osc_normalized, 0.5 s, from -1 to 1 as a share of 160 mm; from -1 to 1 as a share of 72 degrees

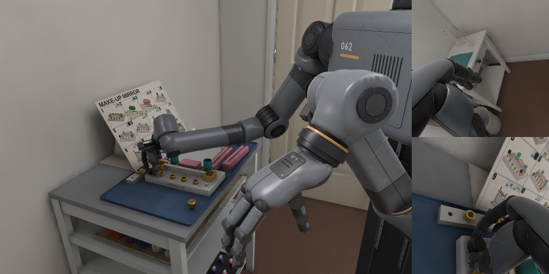R 566 -460 826, 2 -2 -100, 31 -95 3, 11, tips 16 28 122, 25 66 124, 6 45 63, -14 43 56. L 453 203 1042, 0 0 -100, -100 0 0, 96, tips 17 13 122, 29 -106 123, 6 -107 125, -18 -107 121. Camera 627 522 1346, -24 -89 -38, -96 28 -4

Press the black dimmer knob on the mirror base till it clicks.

[-0.014, -0.002, 0.088, 0.014, 0.013, 0.000, 0.72, -0.001, -0.012, 0.000, 0.000, 0.000, 0.000, 0.000, -0.007, 0.059, -0.001, -0.014, 0.049, 0.000, 0.000, 0.000, 0.000, 0.000, 0.000, -1.00, 0.000, 0.000, 0.000, 0.000, 0.000, 0.000, 0.000, 0.000, 0.000, 0.000, 0.000, 0.000]
